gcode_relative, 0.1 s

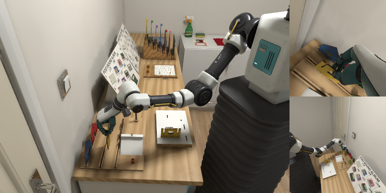R 636 -205 138, 1 0 -100, 96 -27 1, 0, tips 15 40 124, 23 54 125, 5 53 125, -10 40 59, -21 41 54. Base. Camera 748 494 810, -31 -76 -57, -92 38 0

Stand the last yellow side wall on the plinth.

G91 G1 X-15.1 Y-6.1 Z4.7 A-0.2 B-0.2 C3.9 S0.6
M100 (ring) 0.1 0.6 -1.0
